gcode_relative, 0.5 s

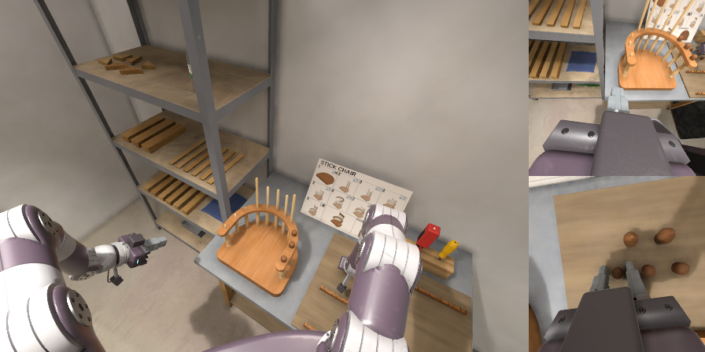R 391 -463 813, 33 -27 -90, -64 -77 0, 34. L 511 223 1074, 50 -65 -57, -81 -59 -3, 0. Base. Camera 24 -19 1777, 71 -16 -69, -22 -98 0

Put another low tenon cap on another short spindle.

T1 G91 G1 X-0.5 Y0.1 Z-3.8 A0.0 B0.0 C0.0 S0.0
T2 G91 G1 X0.0 Y0.0 Z0.0 A0.0 B0.0 C0.0 S0.4
